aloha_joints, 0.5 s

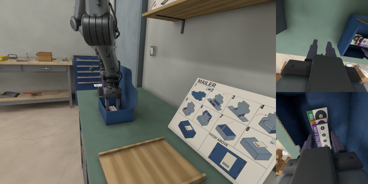R joints 1 9 -72 72 -8 -64 -16, 150 22 44, 0 -1 -100, 100 8 0, 52. L joints -20 45 -46 106 -23 -56 84, 130 231 112, 0 0 -100, 8 -100 0, 28. Torso joints 758. Base. Camera 5 -790 395, 33 90 -29, 94 -33 6
[-0.356, 0.791, -0.796, 1.849, -0.404, -0.978, 1.464, 0.30, 0.011, 0.159, -1.250, 1.257, -0.140, -1.112, -0.277, 0.55, 0.758, 0.000, 0.000, 0.000]

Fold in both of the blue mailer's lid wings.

[-0.356, 0.791, -0.795, 1.850, -0.404, -0.978, 1.465, 0.30, -0.039, 0.234, -1.197, 1.529, -0.189, -1.299, -0.267, 0.55, 0.758, 0.000, 0.000, 0.000]
